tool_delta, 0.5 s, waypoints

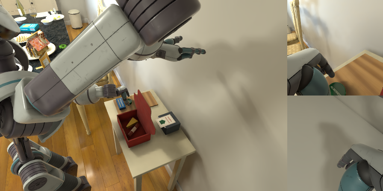R 208 358 695, 85 3 53, 53 0 -85, 83, tips 21 -14 152, 22 125 154, 8 55 93. L -94 963 972, 41 91 4, 6 1 -100, 49, tips 21 -11 153, 22 -105 155, 8 -54 93. Camera 1015, 2 69 73, 100 -3 0

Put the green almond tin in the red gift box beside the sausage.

R500500499500500500499t500500500i500504498m500500500 L492500516500501500501t500500500i500500500m500500500
